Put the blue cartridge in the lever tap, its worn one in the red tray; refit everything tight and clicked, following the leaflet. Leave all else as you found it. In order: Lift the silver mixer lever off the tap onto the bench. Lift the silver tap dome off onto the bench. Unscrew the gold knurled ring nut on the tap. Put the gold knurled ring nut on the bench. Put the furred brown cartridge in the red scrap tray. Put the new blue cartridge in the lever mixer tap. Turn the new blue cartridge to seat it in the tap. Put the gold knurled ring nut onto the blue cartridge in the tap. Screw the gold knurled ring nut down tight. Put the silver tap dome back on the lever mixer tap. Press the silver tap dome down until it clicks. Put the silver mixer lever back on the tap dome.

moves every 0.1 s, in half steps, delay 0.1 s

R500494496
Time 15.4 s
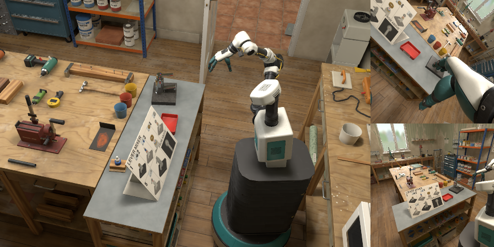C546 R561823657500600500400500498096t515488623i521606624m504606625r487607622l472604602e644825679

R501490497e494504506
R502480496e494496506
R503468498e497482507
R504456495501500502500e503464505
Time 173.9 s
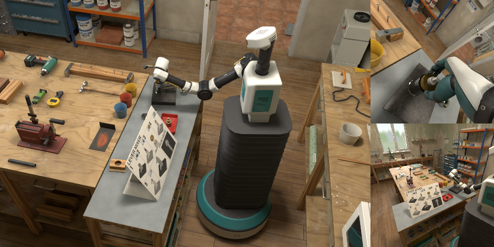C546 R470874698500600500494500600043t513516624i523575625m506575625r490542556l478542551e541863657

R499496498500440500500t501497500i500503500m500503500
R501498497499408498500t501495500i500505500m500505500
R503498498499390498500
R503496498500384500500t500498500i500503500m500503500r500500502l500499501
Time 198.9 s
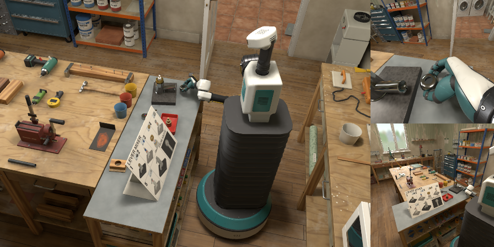C546 R510894703433573514520500598048t515514624i524576626m506578625r490540560l479540554e611890663

R471392518500486500500r500501498l500501498
R468390516500484500500
R457394511502482499500
R442404502502482499500r499501499l500501499
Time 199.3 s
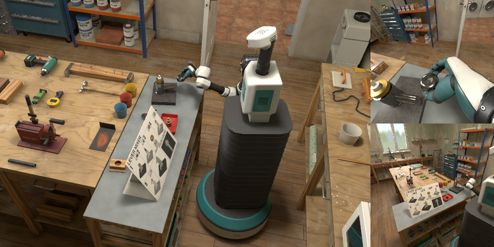C546 R505873707431572507511500599048t515514624i524576625m506578625r490541558l479540552e600887678

R423424488500482500500
R409452473500482500500
R402478463500482500500r500502499
R401494457500484500500
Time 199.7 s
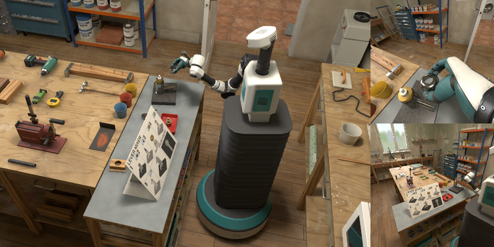C546 R491858706431573499498500600048t515514624i524576625m506578625r490541557l478541551e579883679

R416502462501488502500
R435504470501490502500
R462502482
R485498491
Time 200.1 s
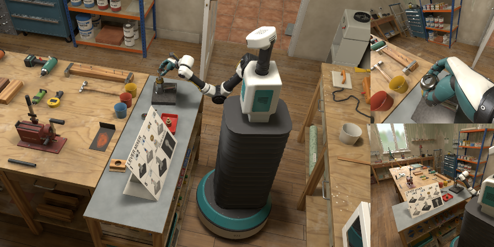C546 R473858698432573492488500599048t515514624i524576625m506578625r490543556l478541551e565880667

hold
hold
hold
hold
hold
